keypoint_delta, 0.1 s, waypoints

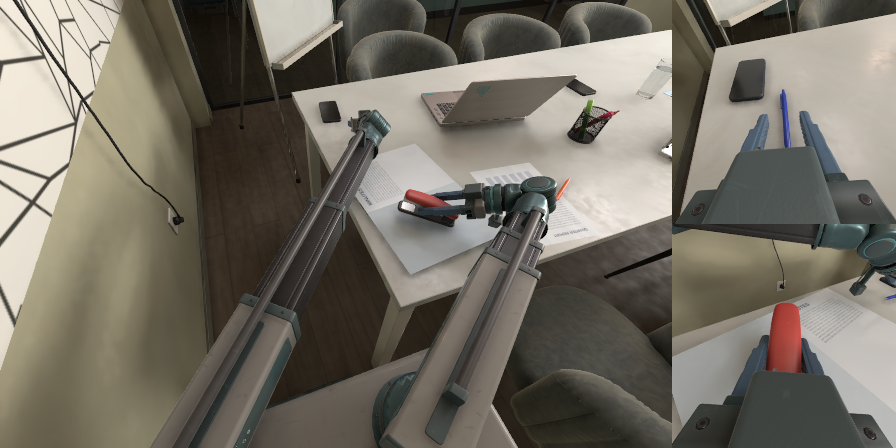R 223 559 526, -85 43 30, 32 -1 95, 35. L 72 575 921, -13 49 86, 99 1 14, 40. Camera 1373, 0 77 64, 100 0 0

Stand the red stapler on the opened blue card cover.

R506504498514507531490507464 L501500501500499499500499500
